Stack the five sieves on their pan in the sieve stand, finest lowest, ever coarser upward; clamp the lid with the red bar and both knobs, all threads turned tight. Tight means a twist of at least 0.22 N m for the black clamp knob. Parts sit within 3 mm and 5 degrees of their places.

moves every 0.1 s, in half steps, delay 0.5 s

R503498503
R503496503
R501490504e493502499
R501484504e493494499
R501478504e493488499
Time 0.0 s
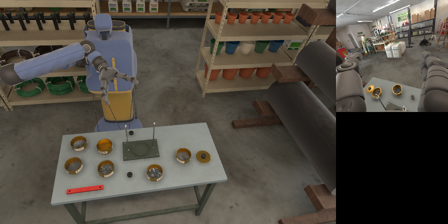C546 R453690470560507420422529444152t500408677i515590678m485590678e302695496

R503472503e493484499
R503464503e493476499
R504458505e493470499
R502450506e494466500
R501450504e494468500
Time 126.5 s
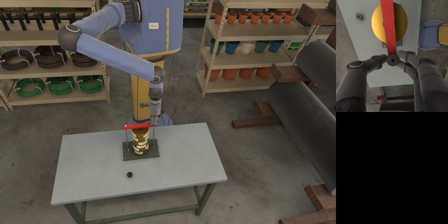C546 R498756476500600500516500599023t500477676i515521677m485523678e398632490

R501496504500594500500e496520500
R501496504498594501500
R501496504498594501500e494512500
R501496504500592500500
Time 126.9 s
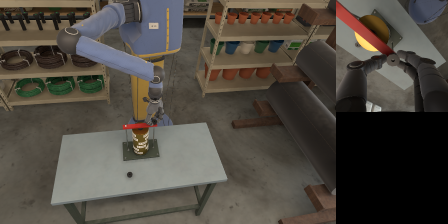C546 R498756477500600500577500564023t500477676i515521677m485523678e397635490

R501496504500592500500
R501496504501594502500e497518499
R501496504501594502500
R501496504498594501500e500514500
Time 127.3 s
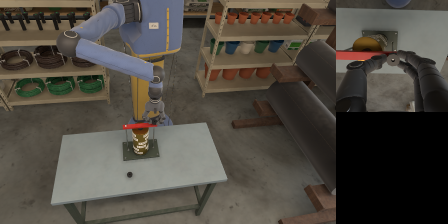C546 R498756477500600500600500497023t500477676i515521677m485523678e396638490

R501496504498594501500
R501496504500572500500
R499496503500534500500
R499496503
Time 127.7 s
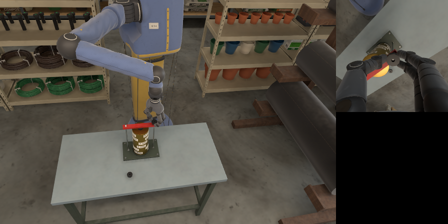C546 R498756478500600501573500432023t500477676i515521677m485523678e395642490

hold
hold
R499496503501498502500t500512496i500491497m500490497e502490499
R499496503501494502500t500499500i500499500m500499500e506476500
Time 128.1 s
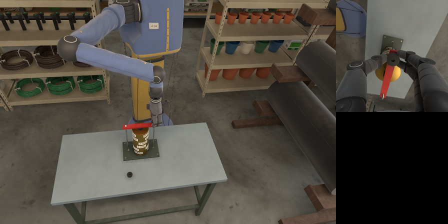C546 R499756478501600500531500405023t500477676i515521677m485523678e395644490

R499496503500490500500t500498500i500501500m500501500e503478501
R500496504500482500500t500498500i500503500m500503500e503482501
R499498503500452500500t500497500i500504500m500504500
R499498503500422500500t500494500i500507500m500506500e503484501
R499496503500408500500i500507500m500505500
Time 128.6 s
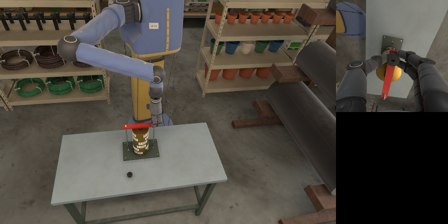C546 R499756478500600500531500405024t500476676i515522678m485523678e396641490

R501496502500406500500i500504500
R501498502500406500500e503486501
R501498502500406500500t500499501
R501496502500406500500
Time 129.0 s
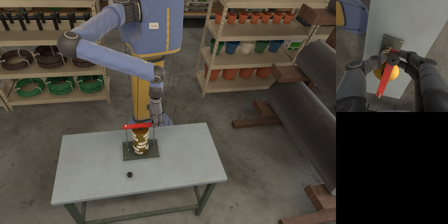C546 R498756478500600500556500417031t500473676i515526678m485527678e396637490

R500496500500408500500e503488501
R500496500500408500500
R503496501500406500500e503482501
R503498501500406500500
